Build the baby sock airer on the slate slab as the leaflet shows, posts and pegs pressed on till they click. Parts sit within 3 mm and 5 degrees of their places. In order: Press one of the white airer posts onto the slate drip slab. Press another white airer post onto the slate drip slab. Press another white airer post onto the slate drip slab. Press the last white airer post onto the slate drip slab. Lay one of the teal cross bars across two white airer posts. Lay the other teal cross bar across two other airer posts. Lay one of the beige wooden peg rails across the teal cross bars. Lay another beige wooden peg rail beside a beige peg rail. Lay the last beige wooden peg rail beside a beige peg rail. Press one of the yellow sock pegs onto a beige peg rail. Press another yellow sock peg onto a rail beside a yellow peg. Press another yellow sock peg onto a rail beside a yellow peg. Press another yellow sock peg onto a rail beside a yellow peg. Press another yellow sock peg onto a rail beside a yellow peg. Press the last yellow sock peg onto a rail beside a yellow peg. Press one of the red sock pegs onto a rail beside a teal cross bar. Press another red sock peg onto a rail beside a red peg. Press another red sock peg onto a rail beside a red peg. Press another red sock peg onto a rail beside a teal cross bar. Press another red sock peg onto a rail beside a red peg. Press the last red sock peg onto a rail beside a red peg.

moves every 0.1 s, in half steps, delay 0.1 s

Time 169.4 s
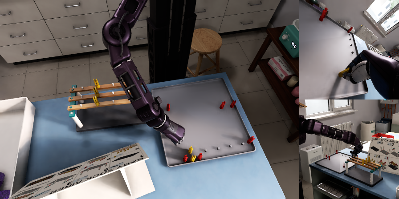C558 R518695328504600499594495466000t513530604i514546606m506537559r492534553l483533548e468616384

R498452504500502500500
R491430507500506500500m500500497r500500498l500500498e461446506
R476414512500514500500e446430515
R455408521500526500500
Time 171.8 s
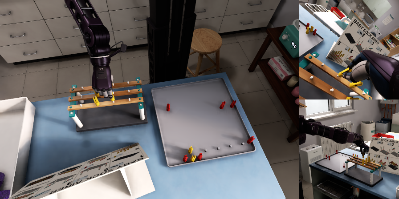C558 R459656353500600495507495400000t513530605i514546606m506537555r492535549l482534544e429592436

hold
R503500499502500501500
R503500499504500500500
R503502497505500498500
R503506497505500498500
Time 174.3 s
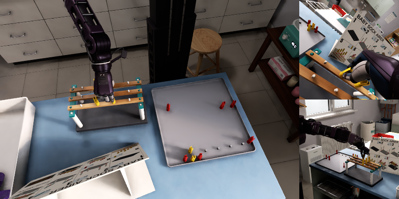C558 R459662353501600498507498400000t512529605i514544606m506538554r492536548l482534544e430592432

R500504500t501509497i501493497
R500502500t501504499i501496499
R500500500t500499500i500501500
R502496501t500498500i500502500
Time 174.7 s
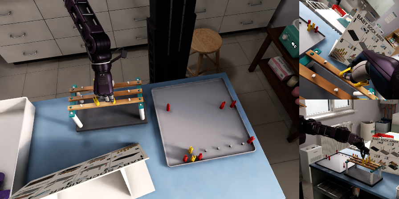C558 R459662353501600498507498400001t512528605i514545606m506538554r492536548l482534544e430592432

R502494501t500496500i499504500
R502488501t500490499i498518500m500499502r500500501l500500501
R504482502t500490499i498520499m500499505r500499504l500500503
R506466500500502500500t500497500i499509498m500499503r500499503l500499502
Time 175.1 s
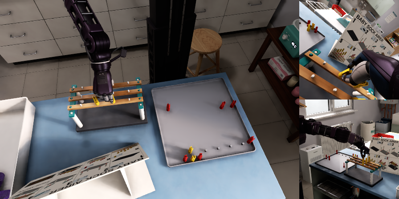C558 R459660353501600498507498400015t512519604i512557606m506537556r492535549l482534545e429591433

R510452497500504500500t500502500i500500499m500500502r500498503
R522436489500510500500t500504500m500500504r500498503l500500501
R541432480500518500500i500497500m500500502
R565448468500528500500i500498500m500500502r500500502l500500501
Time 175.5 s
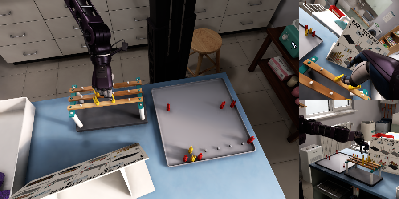C558 R462649351501600498501498400013t512521604i512558605m506536560r492533553l482534547e430591433

R584472459499536502500m499500502r500501502l501499503
R597500453499540502500
R598520451499542502500
R598538451500544500500
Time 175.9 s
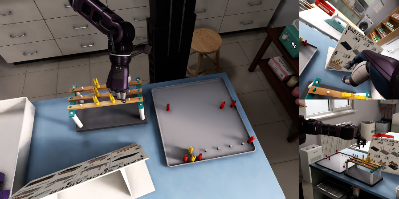C558 R479647343500600498476498403013t512522604i512557605m505536562r492534555l482533550e436591413

R597546453497544501500
R596552455497542501500e595510379
R596558455499542502500e609512387
R594562454500542500500e625502393
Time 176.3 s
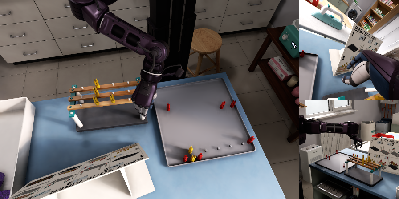C558 R496657333499600498450497414013t512522604i512557605m505536562r492534555l482533550e454593389

R596566455500542500500e638500405
R593566456497540501500e646502421
R591570457499540502500e657510437
R588572460499538502500e661524453
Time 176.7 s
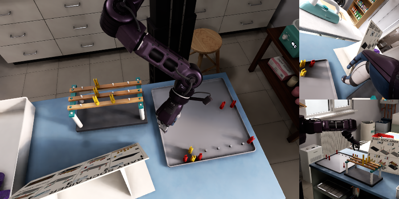C558 R514671324498600498428497431013t512522604i512557605m505536562r492534555l482533550e482594373

R583570460497536501500e653546474
R571562468497530501500e629562492
R555554475497526501500e605564508
R536542485500518500500
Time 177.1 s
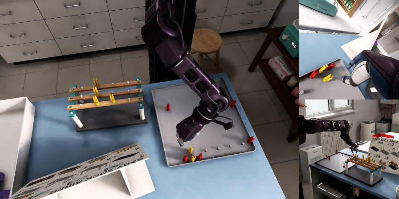C558 R528683317496600498415496448013t512522604i512557605m505536562r492534555l482533550e508604370

R523530492498510499500
R512516498498504499500
hold
hold
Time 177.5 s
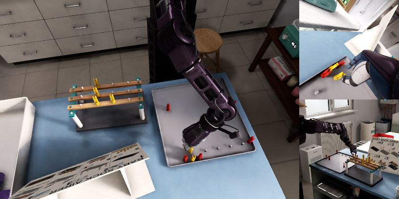C558 R531688316497600498412496452013t512522604i512557605m505536562r492534555l482533550e514609372

hold
R500520504t500504500i500495500
R502538505499500502500
R504544506t500504500i500494500
R505530504t501504500i501494500
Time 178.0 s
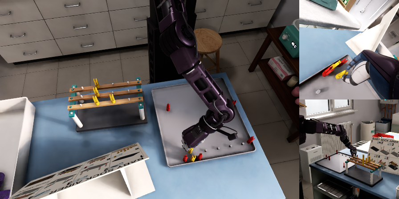C558 R531693316496600498412496452007t512525604i513552606m505536562r492534555l482533550e517614374

R501514503t500504500i501494500
R498504504t500504500i501494500
Rt500504500i501494499
Rt500501500i500497499
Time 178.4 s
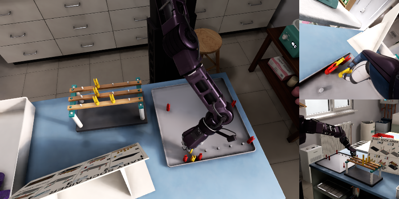C558 R531695316496600498412496452000t513529605i514546606m505536562r492534555l482533550e518616374

Rt501505498i501494497m500500499r500500499l500500499
Rt501508497i501492497m501500497r500500497l500500498
hold
R501490503m500500497l501500498
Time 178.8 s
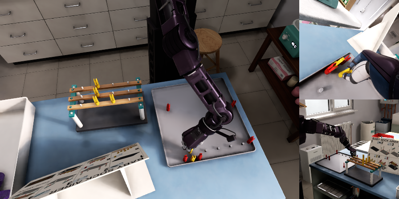C558 R531695316496600498412496452000t513529604i514546605m506537560r492534553l482533548e518616374

R501474503m500500497r500500498l501500498
R497452501500498500500r500500498
R492430499
R477412497500494500500m500500498r500500498l500500498e443424477
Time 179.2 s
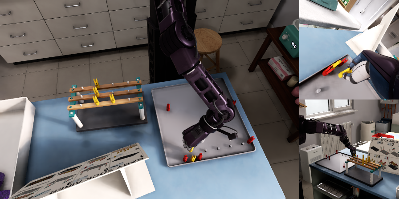C558 R530688316496600498413495451000t513529604i514546605m506537557r492533551l483533546e513609372

R458400496500488500500e421412481
R439400497500482500500e405412489
R424402495500478500500
R416410498500474500500m500501499r499501499l500501500
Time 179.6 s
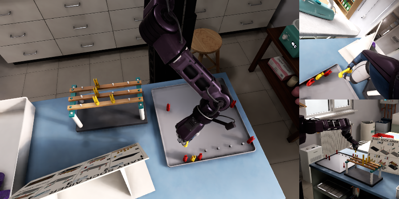C558 R520669315496600497419495442000t513529604i514546605m505537555r492533550l483533545e496593369

R413414501502472501500
R411418507502470501500
R410422513500470500500
R405426522500468500500r500501499l500501499
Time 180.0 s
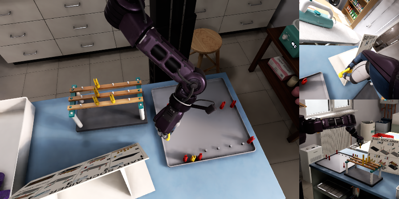C558 R503653315497600496432495427000t513529604i514546605m505538554r491534549l482534544e474583376

R405428531500466500500
R404432541502462501500
R408438551500460500500
R412448561500460500500
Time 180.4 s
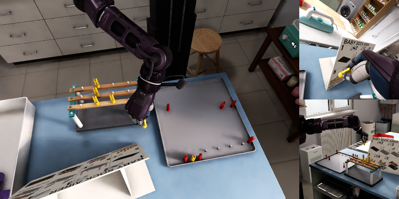C558 R484641322498600496451496413000t513529604i514546605m505538554r491535548l482535544e450582393

R417454572500460500500
R421464582500458500500
R428478592500458500500
R436494599502460501500
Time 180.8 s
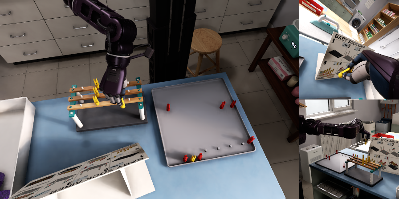C558 R469633337500600495477495403000t513529604i514546605m505538554r491535548l482535544e434595417

R445512603502462501500
R456536599502466501500
R465562592502470501500
R476576570502478501500
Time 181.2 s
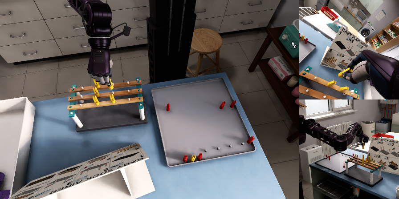C558 R460639356500600495500495400000t513529604i514546605m505538554r491535548l482535544e430606442

R487580547502486501500e505526562
R497574524500492500500e506520533
R500562511e506518517
R500542504e503510508
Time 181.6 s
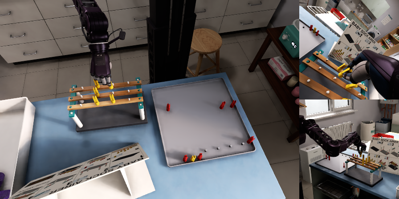C558 R458653363501600495507495400000t513529604i514546605m505538554r491535548l482535544e431610451

hold
R502506501
hold
hold
hold
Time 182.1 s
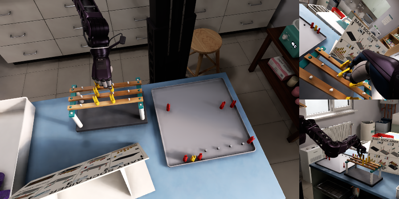C558 R457656363501600495507495400000t513529604i514546605m505538554r491535548l482535544e432611451

hold
R505500498
R506500496
hold
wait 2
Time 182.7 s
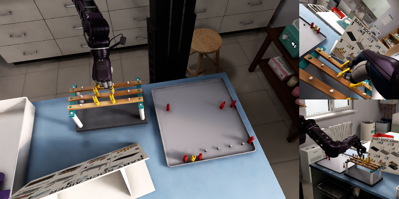C558 R458656363501600495507495400000t513529604i514546605m505538554r491535548l482535544e431611451

hold
R502500501499500502500
R504500502498500504500
R504504502
R504508502
R503512499
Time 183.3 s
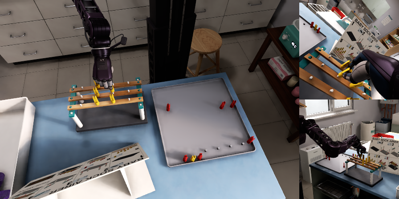C558 R458657363499600494507494400000t513529604i514546605m505538554r491535548l482535544e432611451

R503512499
R503512499
R503510499
R504512502
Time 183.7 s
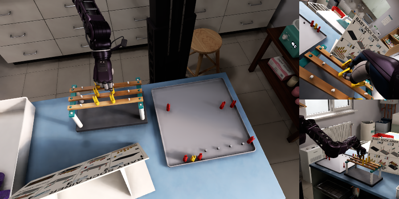C558 R458659363499600494507494400000t513529604i514546605m505538554r491535548l482535544e432612451

R504512502
R502512501
R503512499
R503514499
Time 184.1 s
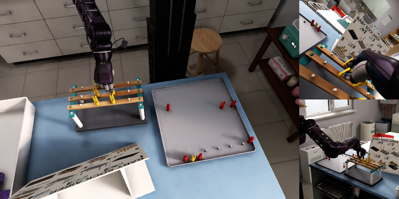C558 R458661363499600494507494400000t513530604i514546605m505538554r491535548l482535544e432612451

R503518499e504512502
R501516498
R500518500
R500522500
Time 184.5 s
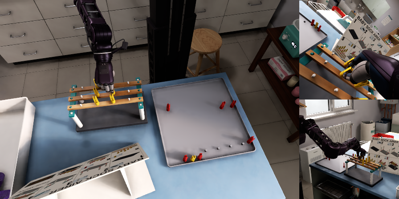C558 R458662363499600494507494400000t512530604i514546605m505538554r491535548l482535544e432613451

R501524498
R501502498502500501500
hold
hold
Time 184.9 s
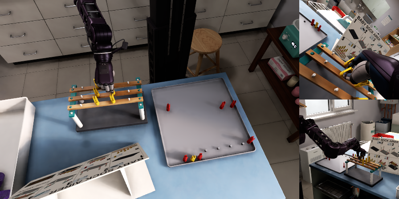C558 R458662363499600494507494400000t513529604i514545605m505538554r491535548l482535544e432613450

hold
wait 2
R502502501t501504499i501496499
R502498501t500501500i500499500
R502496501t500498500i500502500
